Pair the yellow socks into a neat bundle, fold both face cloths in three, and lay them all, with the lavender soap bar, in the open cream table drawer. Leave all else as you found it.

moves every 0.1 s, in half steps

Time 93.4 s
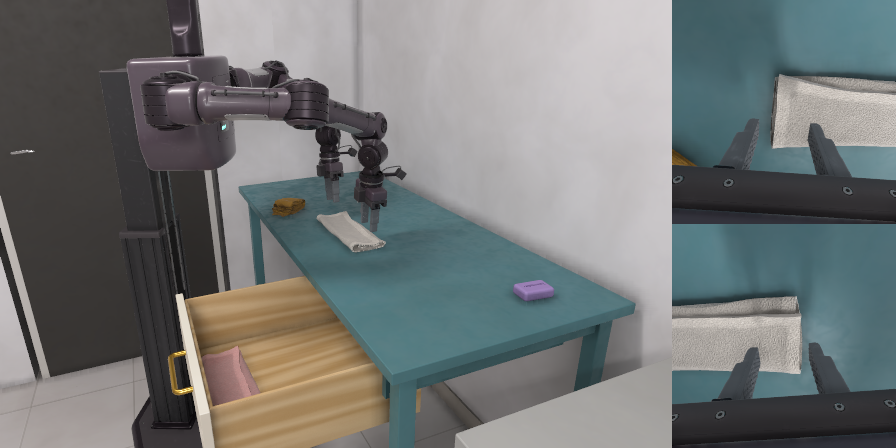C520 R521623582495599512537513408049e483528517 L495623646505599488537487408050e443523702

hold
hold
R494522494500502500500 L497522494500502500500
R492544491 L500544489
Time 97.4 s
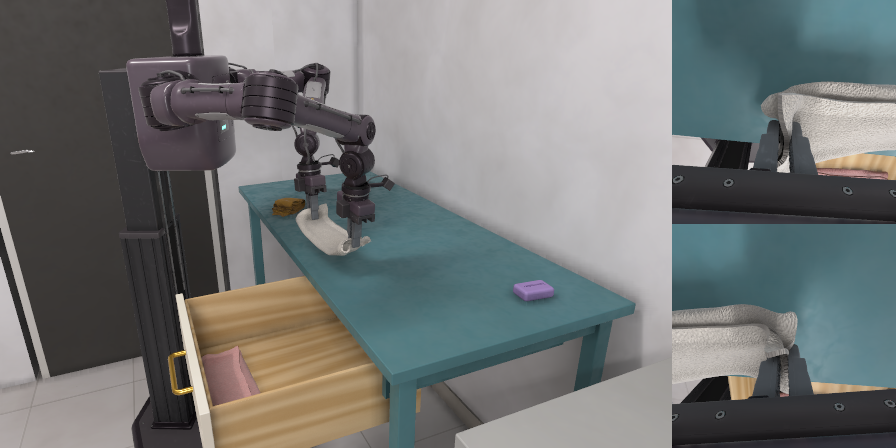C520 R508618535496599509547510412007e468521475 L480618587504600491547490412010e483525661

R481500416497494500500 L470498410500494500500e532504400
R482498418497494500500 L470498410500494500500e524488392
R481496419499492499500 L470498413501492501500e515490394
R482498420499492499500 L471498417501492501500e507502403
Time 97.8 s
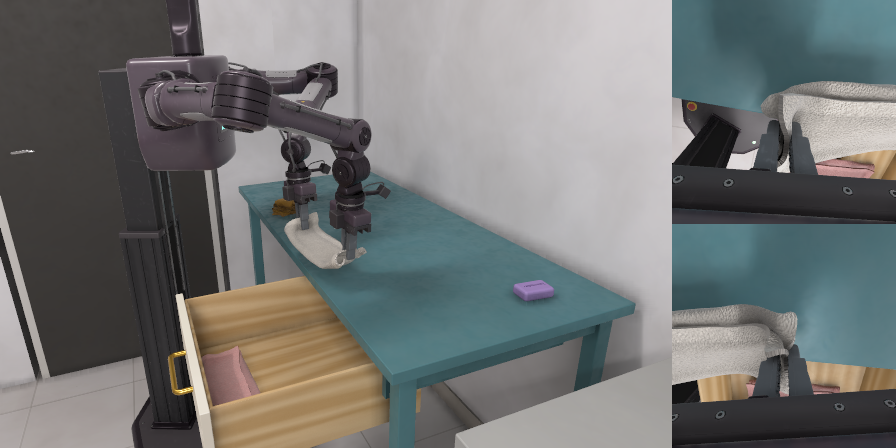C520 R504618516496600508551509415007e457520464 L474618566504600493551492414010e488524637

R486500436 L473500431500494500500e502508424
R488498456497496500500 L481498451
R493498479e493500496 L492498477e496490470
Re500502500 Le499488490
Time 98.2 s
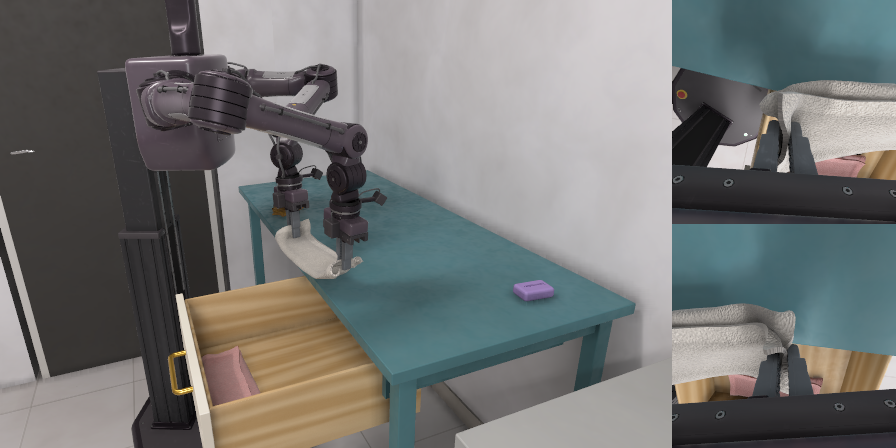C520 R502618505496600507554508416007e451520459 L470618554505600494553492416009e488524624

L498498504
L497498503500498500500
hold
hold
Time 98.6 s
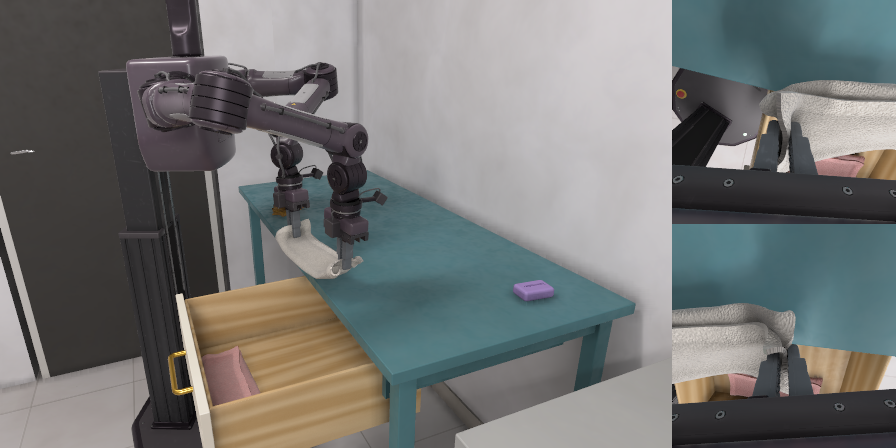C520 R502618505496600506554508416007e451520459 L470618554505600493553492416009e488524624

hold
hold
R498498504 L500500506
R500498506 L500500508
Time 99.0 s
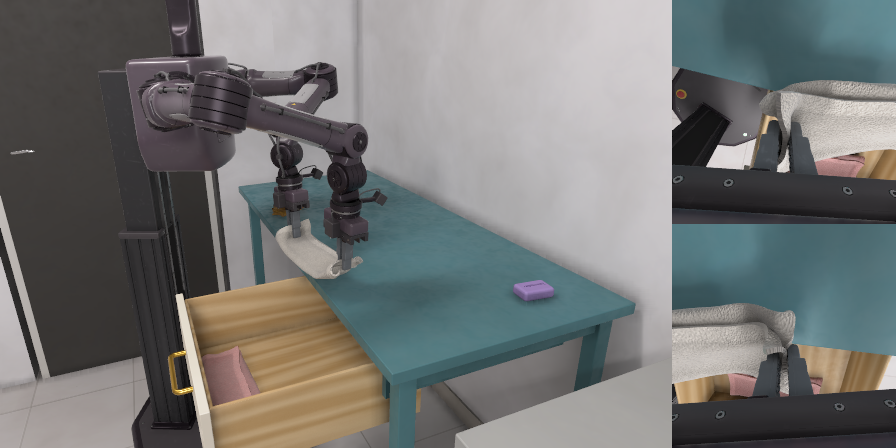C520 R502618505496600506554508416007e451520459 L470618554505600494553492416009e488524624

hold
hold
hold
hold
B498496495
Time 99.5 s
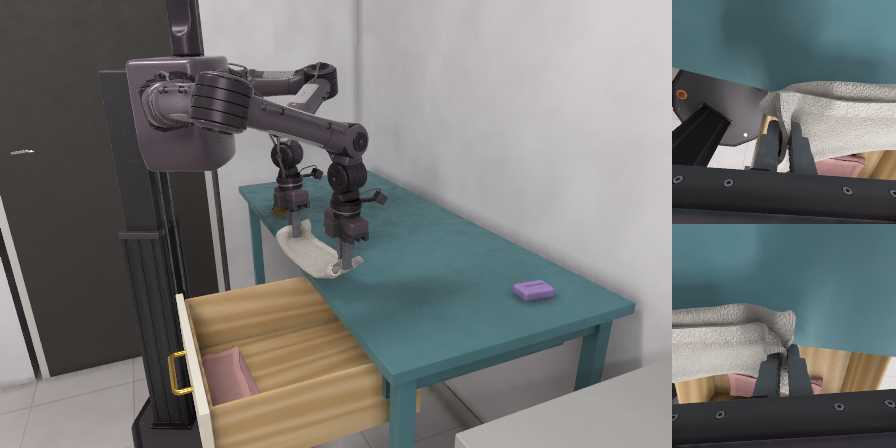C520 R502618505496600507554508416007e452520459 L470618555505600494553492416009e488524625

B491485481
L497498500500498500500 B483472465
R490498490 B478464455
B477462452
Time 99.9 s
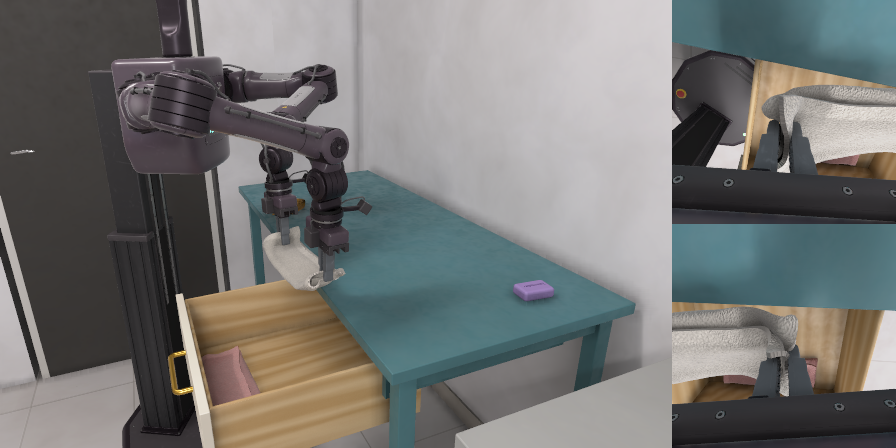C520 R489618486496600506546508411007e433520444 L462618539504600492546492412010e485524606

R496498496501500499500 B480466457
B486477471
B494491488
hold
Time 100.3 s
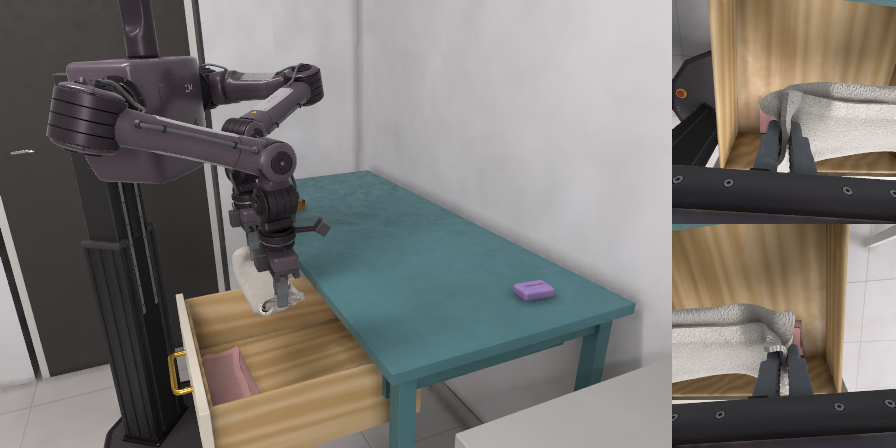C520 R471618465498600508537509408007e414520431 L449618519504600494538493408010e480524587

hold
hold
hold
hold
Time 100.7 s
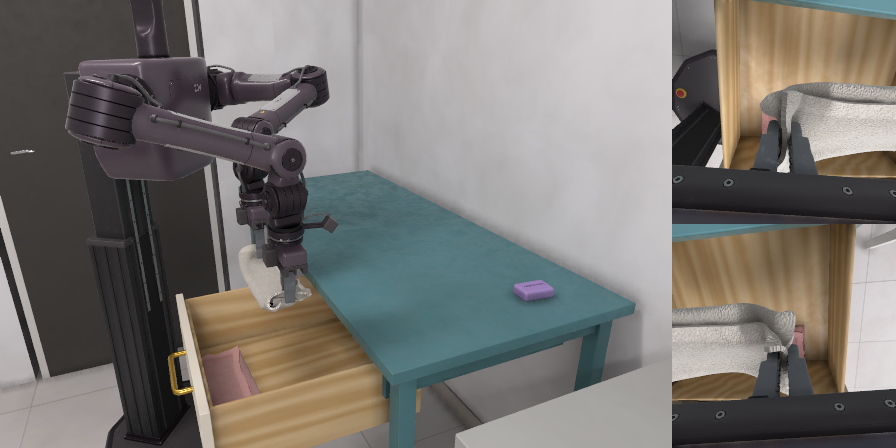C520 R473618468497600507538508408007e414520431 L451618522503600492538492408010e481524588

hold
R500498506
hold
hold
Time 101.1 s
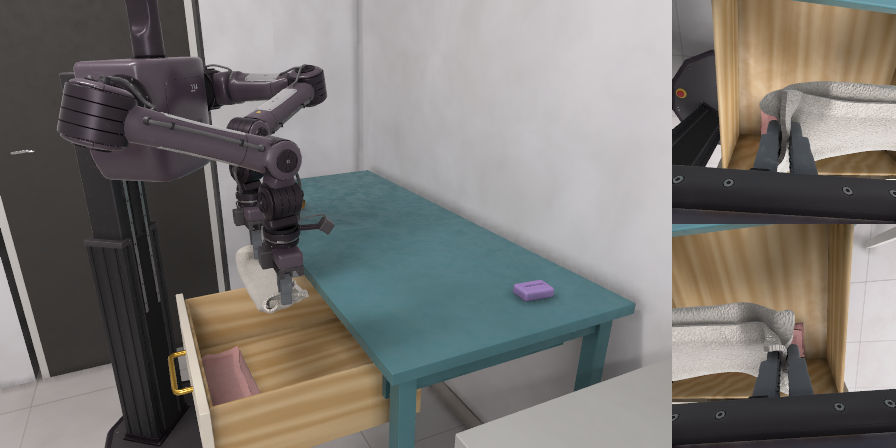C520 R472618467497600508538508408007e414520431 L450618522503600493538492408010e481524588

L499498501500500500500
hold
hold
hold
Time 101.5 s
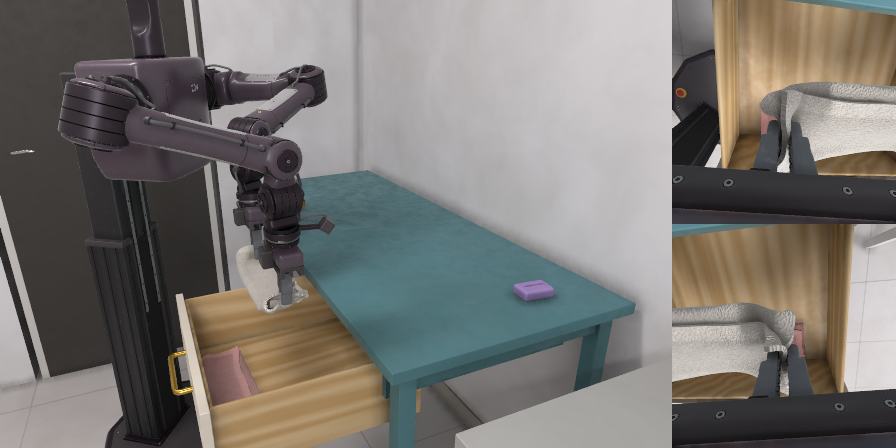C520 R472618467497600508538508408007e414520431 L451618522503600493538492408010e480524587

hold
R498524504 L498524504
R500552503 L498552504500502500500
R500570503 L499572501
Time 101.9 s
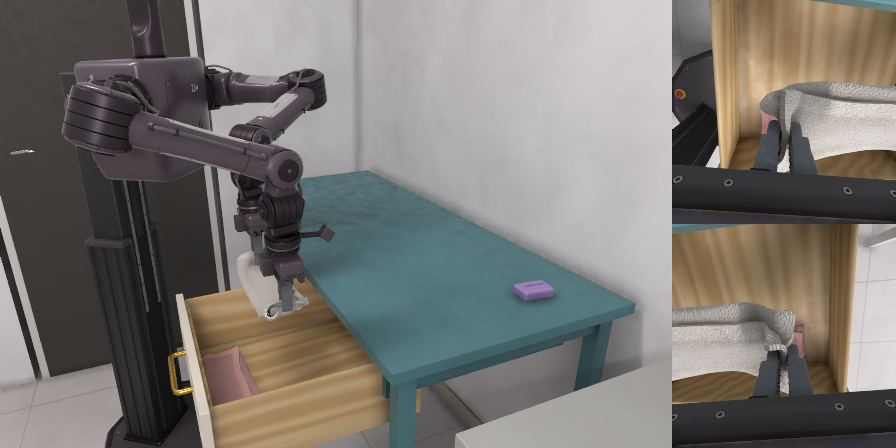C520 R472624467497600507538508408007e415522432 L450624522503600493538492408010e480527587

R501580501 L501582501
R499586501 L500586503
R497588503 L498588504
R498590504 L498592504e486548486
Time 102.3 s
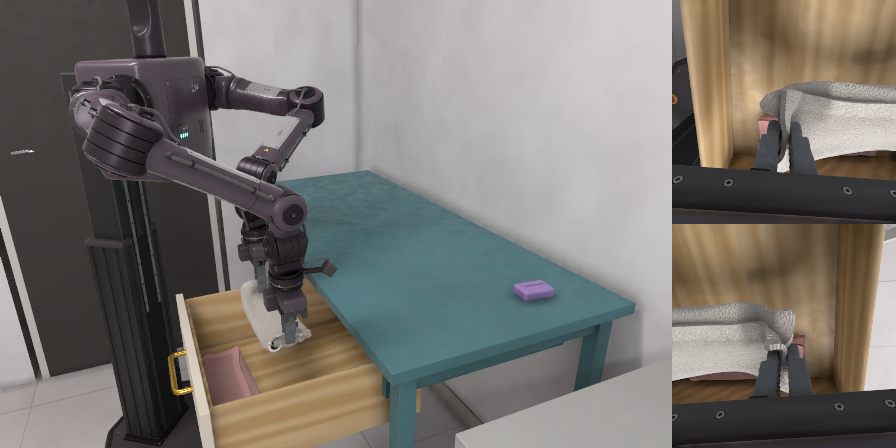C520 R473644467497600508538508408007e421531435 L451643522503600493538493408010e478539585

R500594503 L497594503
R500596500 L499596501
R499594501e529552533 L499594501
R499582501e527548535 L499584501e475562499
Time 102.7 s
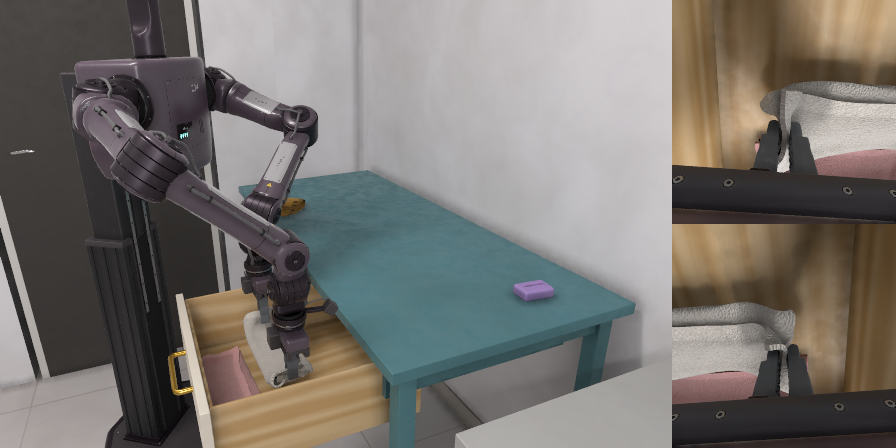C520 R473665468497600508538508408007e427543441 L451665522503600493538493408010e474551581

R499570501 L499572501e474562505
R499556501 L498560504e476552506
R499546501 L500548503e477544505
R499540501 L499540501500502500500e480534502
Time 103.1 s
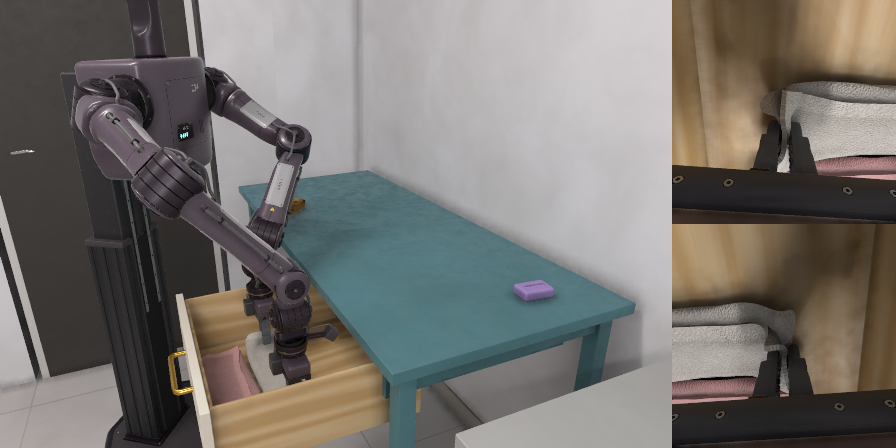C520 R473678468497600508538508408007e430551447 L451678522503600493538492408010e468563582

R499536501500502500533 L499534501500502500531e480530502
R499518501 L499520501
R499504501
R499498501
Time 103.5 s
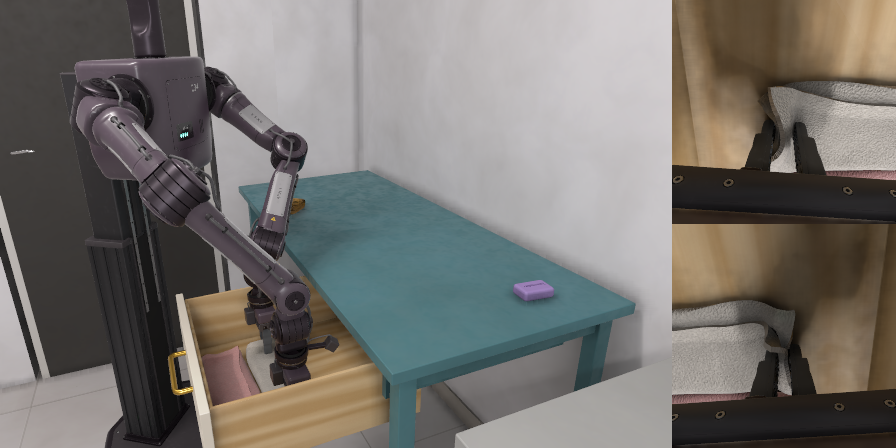C520 R473685467497600508537508408018e431555450 L451685522503600493537492407027e465567583

hold
hold
hold
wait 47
R497498500 L497498500
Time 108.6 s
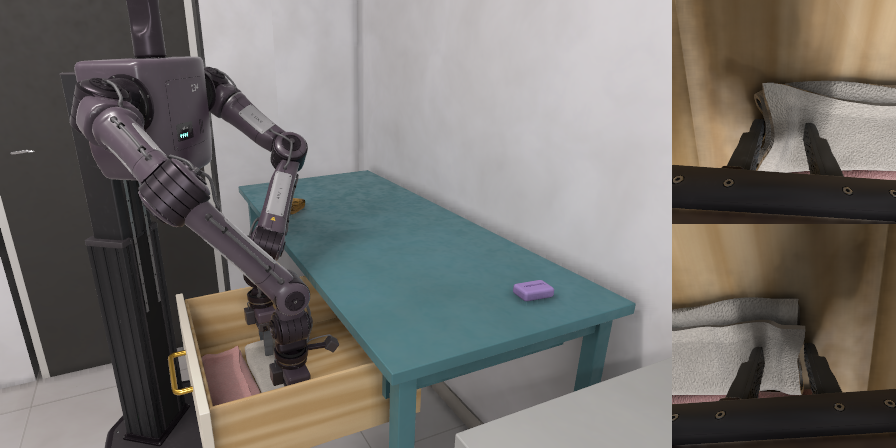C520 R473685468497600508537508407040e431555450 L451684522503600493537492407041e466567583

hold
hold
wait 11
R502476496 L497476508
R503454492 L494450514
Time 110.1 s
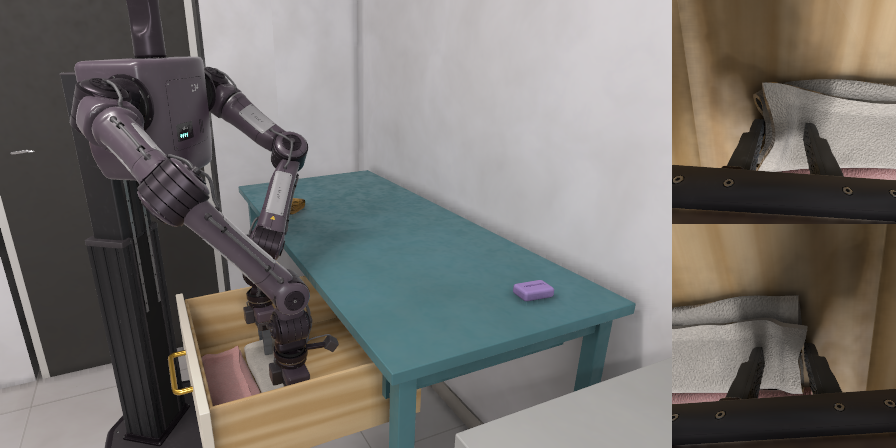C520 R473683467497600508537508407040e430554448 L450682522503600493537492407041e467566583

R504442490 L494436514
R502438493 L494430511
R502422496 L496410507
R499406499 L498390504e534442515
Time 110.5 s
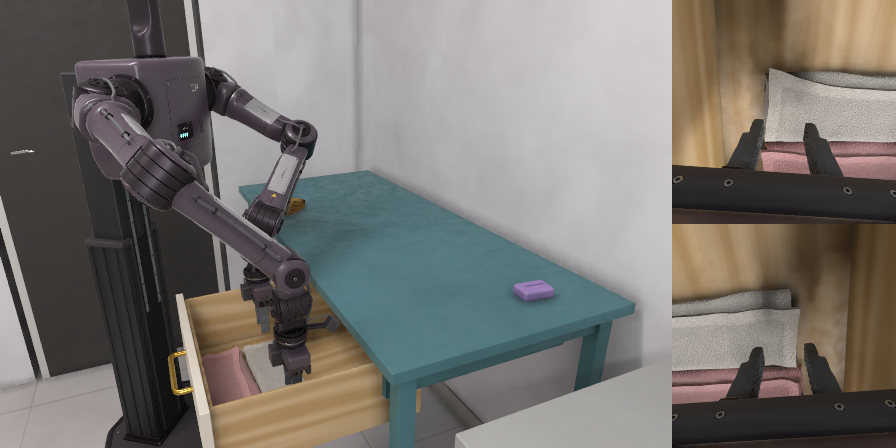C520 R474668465497600508537508407040e427544442 L449666524503600493537492407041e473559589

R500392500 L500378503e531436512
R499384501 L499374501e527436511
R497382503 L497372503e522434506
R497384503 L503374509e523408503
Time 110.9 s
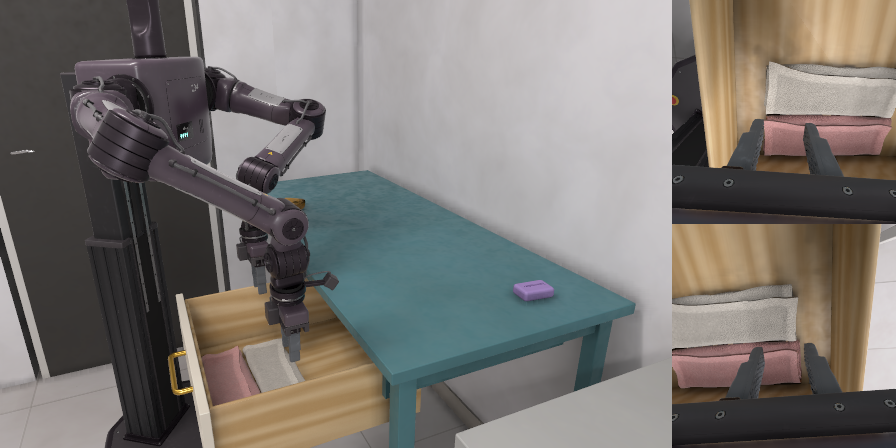C520 R474647464498600508537508407040e420530434 L450642524503600492537492407041e479544591

R499392501 L516390529e522388520
R499404501 L534412553e519404551
R500426506 L552448580503500503500
R498450504 L566480601504500502500
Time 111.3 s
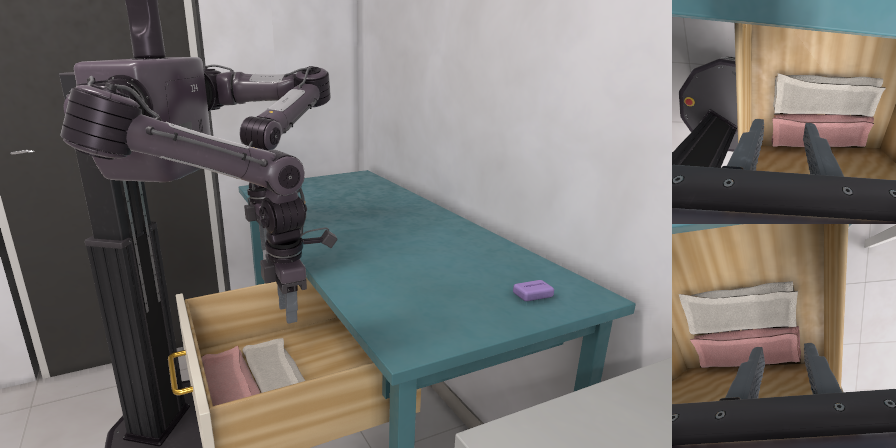C520 R473623464497600508537508407040e414522431 L457619535503600493537493407041e483525603

R500474503 L572492608504500502500
L572494608504500502500
L570494608504500502500e476482611
L568494606504500502500e469482601
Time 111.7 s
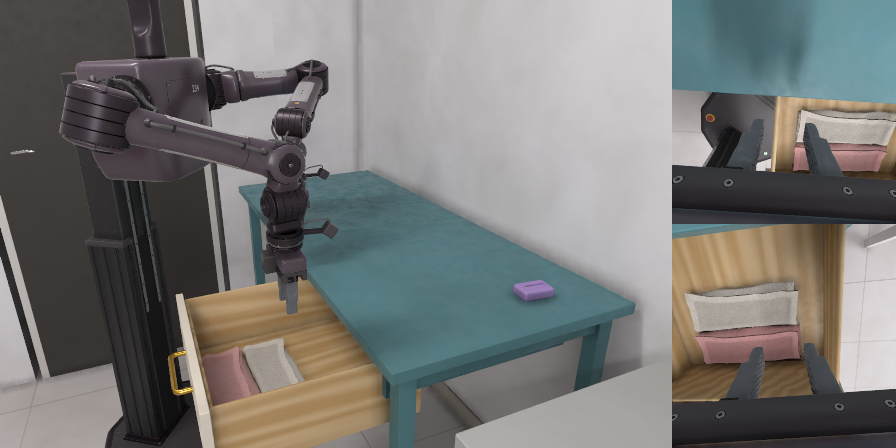C520 R474619465497600508537508407040e414521431 L473617559502600496537496407041e480521630

L571494606504500502500e464486590
L571494606
L567494602503500500500
L560494592504500502500
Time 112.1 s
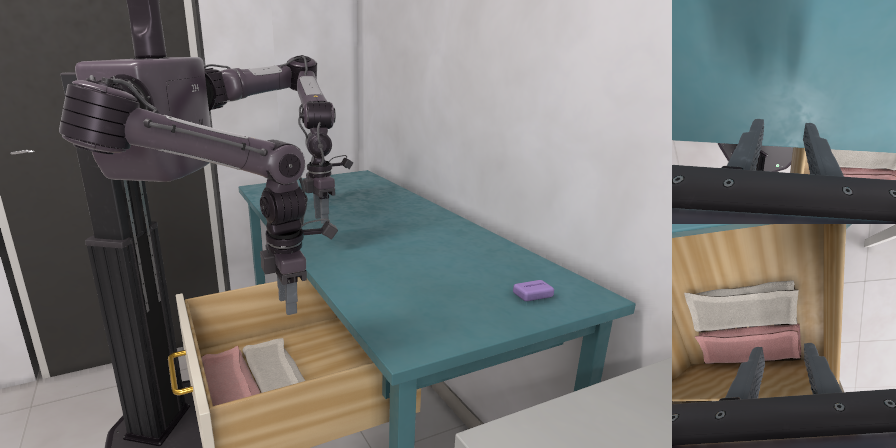C520 R474620465497600508537508407040e414521431 L487616580501600498537498407041e471519650

R499498501 L545496570
L530496546
L515498524
hold
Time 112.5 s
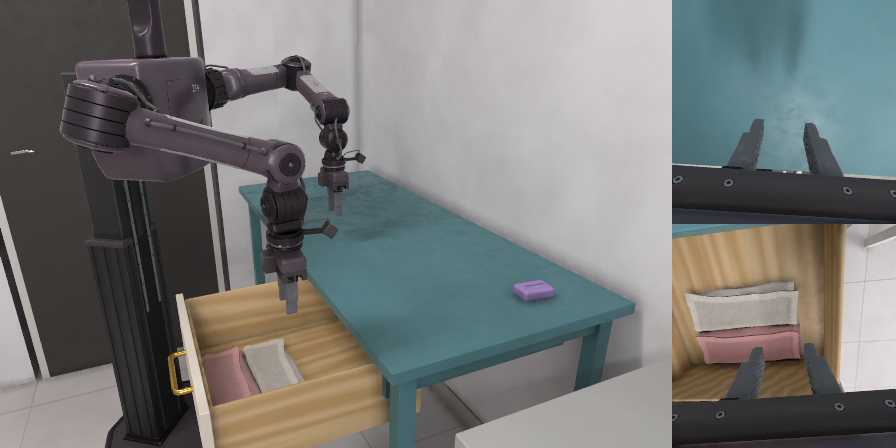C520 R474619465497600508537508407040e414521431 L497616594500600499537499407041e467519656

L497498500
hold
hold
hold
L499498499
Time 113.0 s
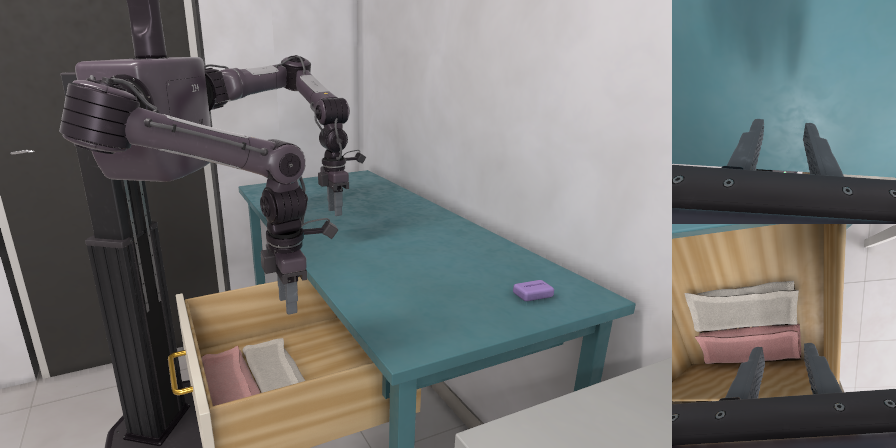C520 R474619465497600508537508407040e414521431 L497616594500600499537500407041e467519656

hold
hold
L497500500
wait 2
B500501502
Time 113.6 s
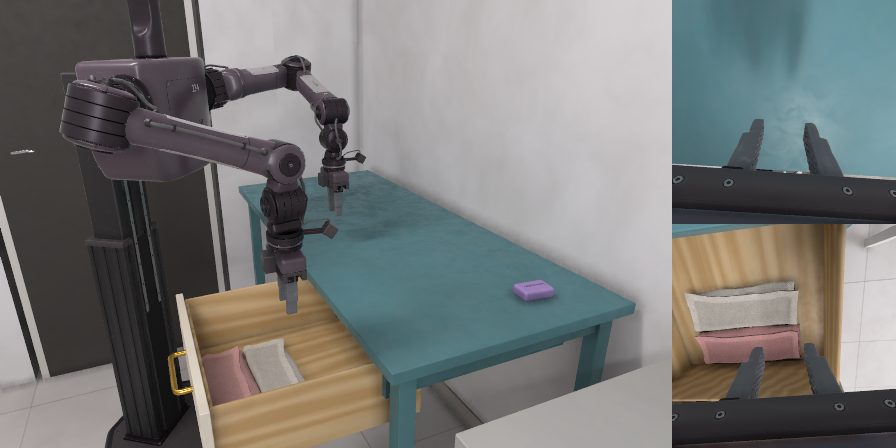C520 R474619465497600508537508407040e414521431 L497616593500600499537500407041e467519655

B499506510
B499513522
B499521533
B498527543
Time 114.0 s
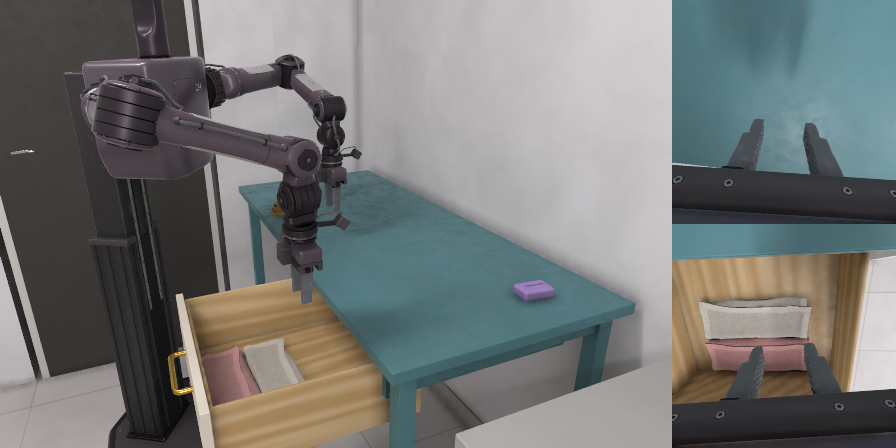C520 R480620475497600508543509410040e422521439 L495615605500600500543500410041e461519666

B497532552
B496537560
B495541566
B494544571
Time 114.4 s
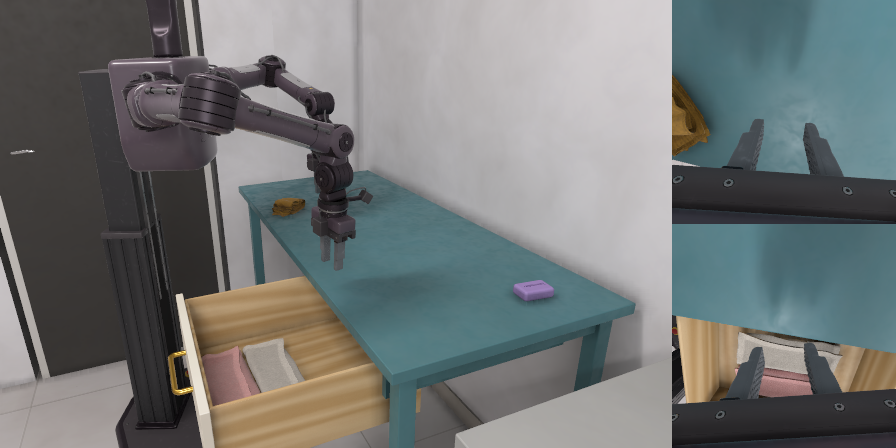C520 R495620512495600507558508419040e445521465 L486616642500600500558500419041e442519695

B494545574
B495546576
B495546576
B494545574
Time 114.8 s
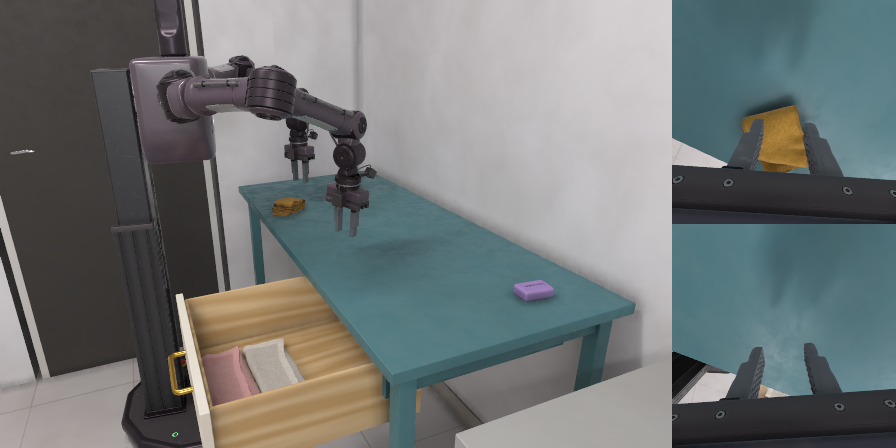C520 R504619568493600505577508437040e466521504 L462616691500600499578500437041e409519727

B494543570
B496540565
B497535558
B497530550
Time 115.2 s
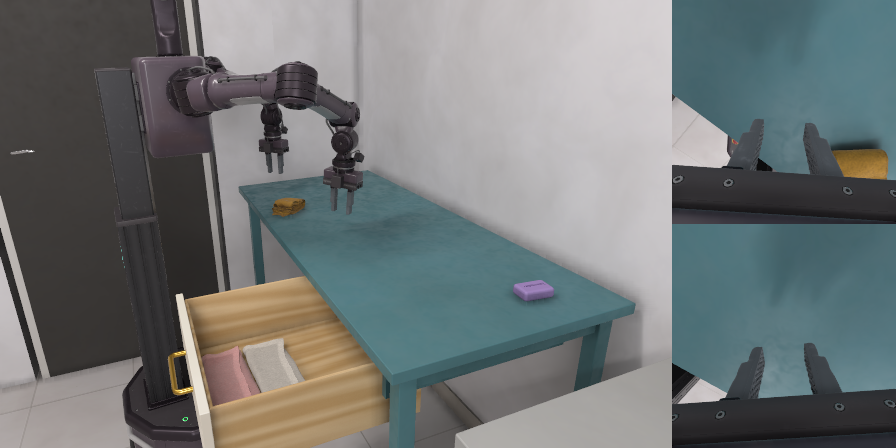C520 R501619609493600503588508453040e477521541 L435616722501600499588499453041e376519748

B497525541
B498519530
B499512520
B500505509
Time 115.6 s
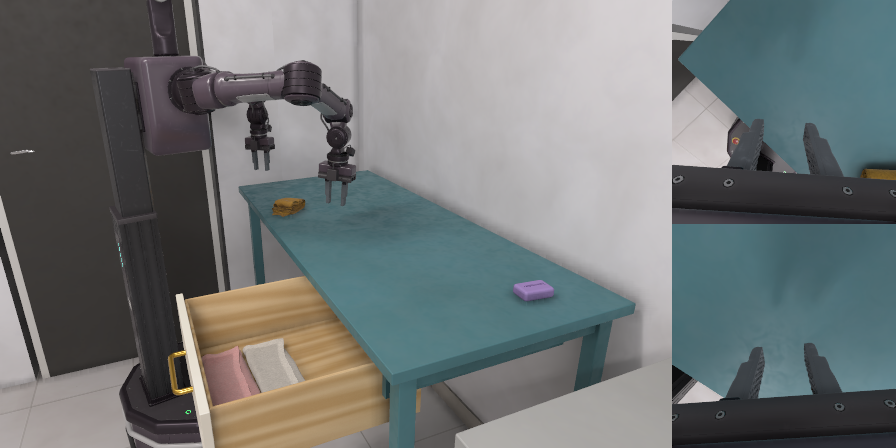C520 R497619626493600503592508461040e479521559 L422616733501600499592499461041e358519755

hold
L503498494501500501500
L500498497
hold
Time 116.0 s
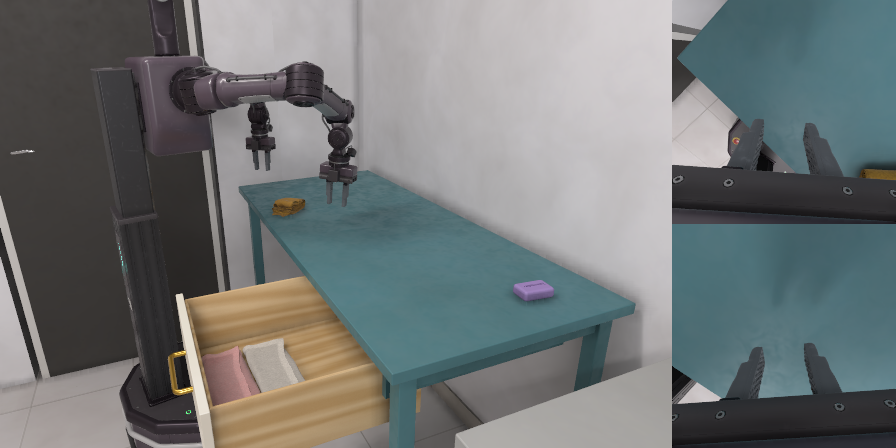C520 R498620626492600503592508461040e479521560 L423616733500600500592500461041e358519755

hold
R481490521497514500536
R466484543494532500500
R452480565489546500500
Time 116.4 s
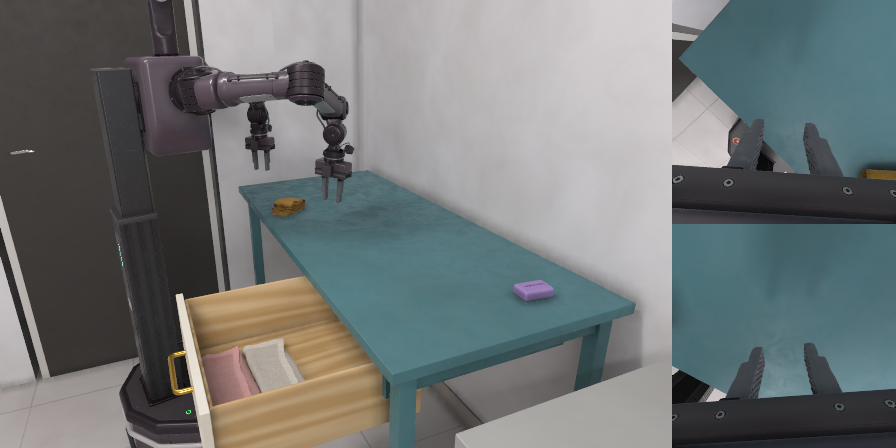C520 R493617633493600501584507446040e480521564 L423616733500600500592500461041e358519756

R441480583486558500500e520482594
R434482593486564497500e513464618
R431484596485568495500e503464627
R430488595485570495500e493480629
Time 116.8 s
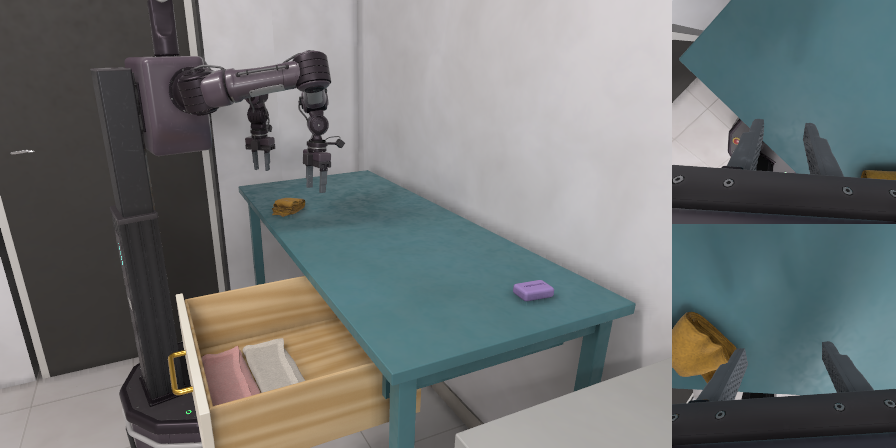C520 R478614654494600493548497412076e483515587 L423616733500600500592500461041e358519756

R430490595486570494500e480484630
R430494595487570493500e466484629
R431496593486568491500e455492626
R436496586486564491500e446498618
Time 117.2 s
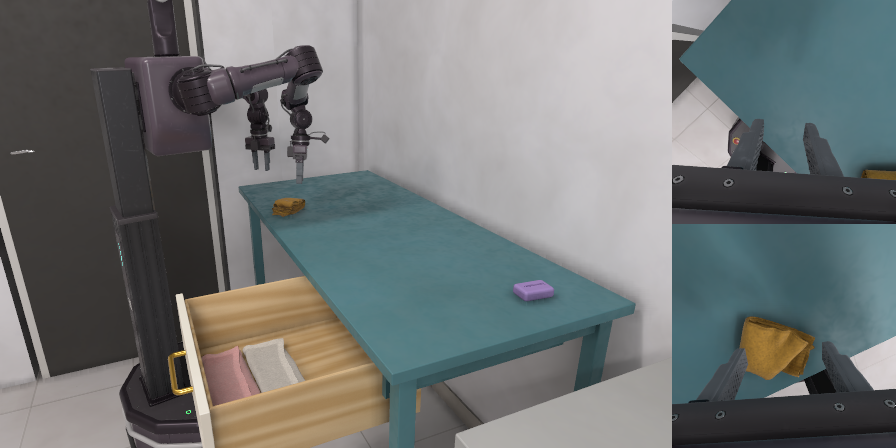C520 R463613675494599485497484401076e476512616 L423616733500600500592500461041e358519756

R442494578489558491500e441498603
R455494560493544493500e449500577
R469494537496530496500e462502550
R485496517497514497500e480502525
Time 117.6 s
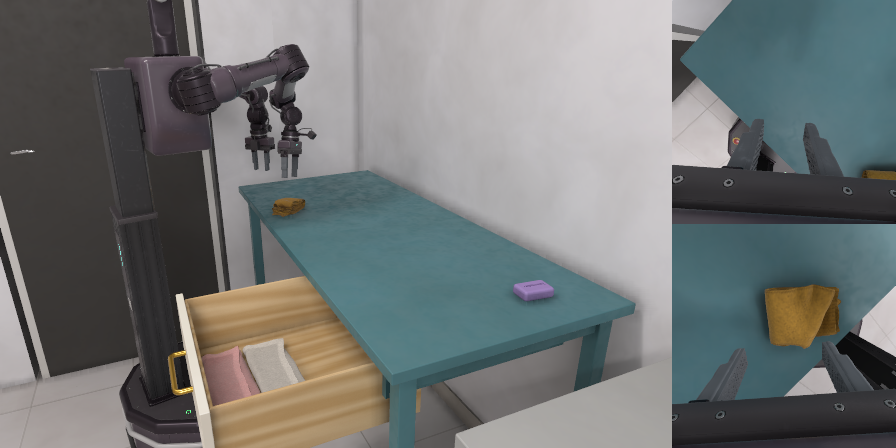C520 R454612687493598481467479408076e465511633 L422616734500600500592500461041e358519756

hold
R499498496500500500500
R499498496
R500504497
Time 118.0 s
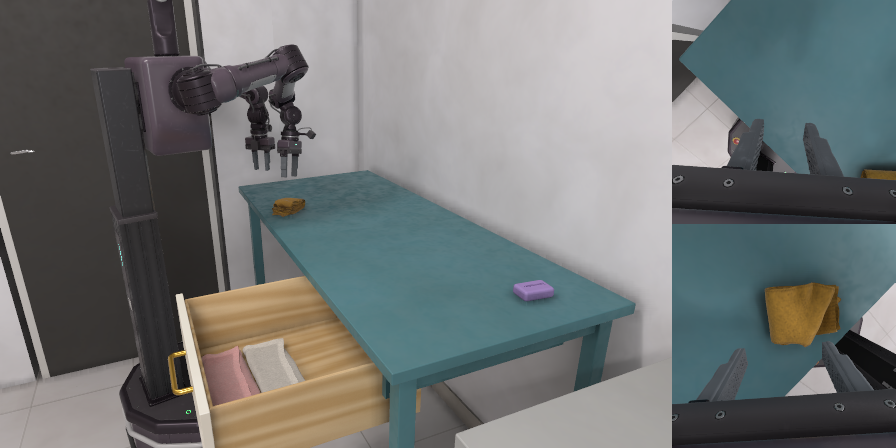C520 R455612688493598480467479408076e464511634 L423616733500600500592500461041e358519756

R503526492
R506548486
R507562485
R509568486
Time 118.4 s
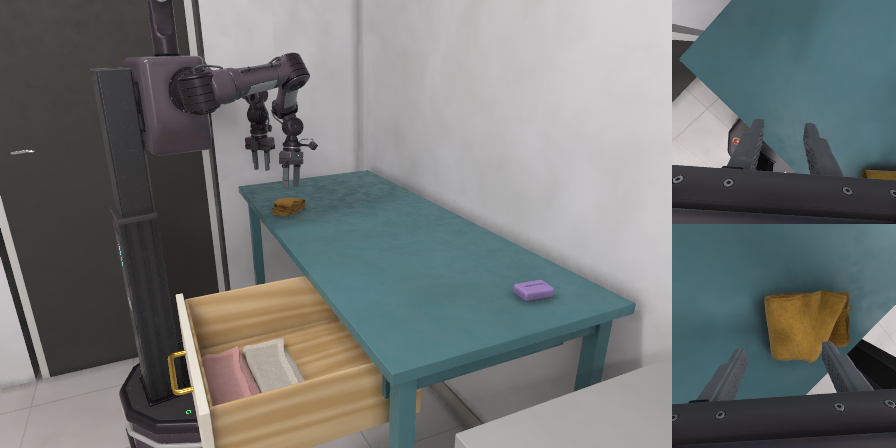C520 R456623685493598480467479408076e465517634 L423616733500600500592500461041e358519756

R504564490
R500556494
R499548496
R500538494501500499460
